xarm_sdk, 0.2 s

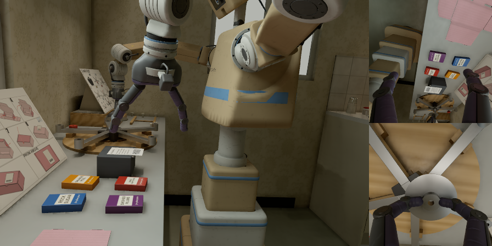R 486 -282 901, -1 0 -100, -5 100 1, 26, tips 0 -21 130, 0 22 130. L 290 393 1018, 9 -30 -95, 96 28 0, 126, tips 0 75 146, 0 -74 147. Base. Camera 260 897 1125, -8 -98 -19, -100 7 6
right.set_servo_cartesian([486.5, -282.1, 901.3, 179.7, -0.6, -177.2])
right.set_gripper_position(176)
right.move_thumb(0.0, -20.8, 129.8)
right.move_index(0.0, 22.0, 130.0)
left.set_servo_cartesian([289.6, 392.9, 1018.2, 179.9, 18.2, 106.2])
left.set_gripper_position(850)
left.move_thumb(0.0, 74.6, 146.0)
left.move_index(0.0, -74.1, 146.5)
base.move(0.0, 0.0, 0.0)

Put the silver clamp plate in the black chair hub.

right.set_servo_cartesian([512.4, -316.7, 888.4, 180.0, -0.1, -179.2])
right.set_gripper_position(78)
right.move_thumb(0.0, -3.8, 118.8)
right.move_index(0.0, -5.0, 113.0)
left.set_servo_cartesian([289.6, 392.9, 1018.1, 180.0, 18.2, 106.2])
